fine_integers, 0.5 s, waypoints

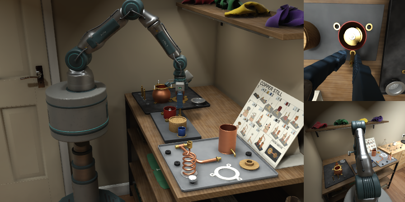R 557 -195 88, 0 0 -100, 32 95 0, 22. Base. Camera -51 -1941 825, 23 90 -36, 97 -25 -2
55717,-19496,8763,-5049,-31004,64,2165,0,0,0

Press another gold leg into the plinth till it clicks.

55677,-18694,14013,-5040,-30985,40,2165,-3,-1,-2
